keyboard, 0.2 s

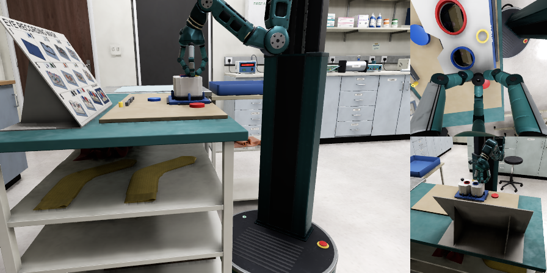R -45 26 1033, 1 100 0, 85 -1 -53, 23, tips 0 -21 151, 17 10 151, -17 10 152. Base. Camera 1014, 0 26 97, 100 1 0

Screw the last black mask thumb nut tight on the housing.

> q8 x13 thumb 0 7 -2 index -8 -4 -4 middle 10 -5 -4
